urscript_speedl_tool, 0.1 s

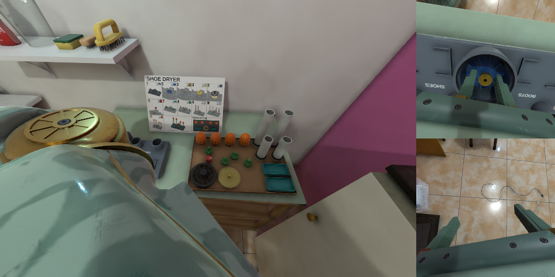R 52 890 -545, -9 84 -53, -96 -21 -17, 110. L -429 527 357, 0 100 -1, -99 0 17, 36. Base. Head 50 49. Camera 1389, 0 75 66, 100 0 0

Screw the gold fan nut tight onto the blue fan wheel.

speedl(in_tool([0.000, 0.000, 0.000, 0.00, 0.00, 0.00]), a=5) # right
rq_move(0) # right
speedl(in_tool([-0.019, 0.004, -0.018, -0.01, -0.08, -0.52]), a=5) # left
rq_move(172) # left
set_base([0.000, 0.000, 0.00])
set_head([0.00, 0.00])
